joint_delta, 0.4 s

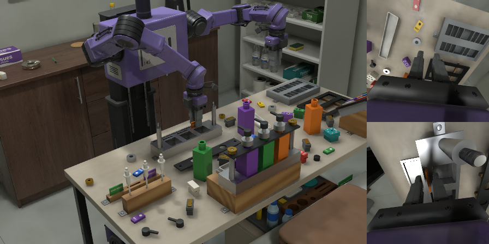R joints 121 7 51 116 -56 -56 -162, 355 -5 60, 0 -1 -100, 100 -6 0, 24. L joints 166 94 26 117 -42 -129 72, 400 421 203, 0 0 -100, 0 100 0, 22. Torso joints 736. Base. Camera 1576 -1066 926, -68 56 -47, 65 76 -5

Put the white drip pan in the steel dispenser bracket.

R585567524536601442518500 L386397527568434696432500 T499 B500500500
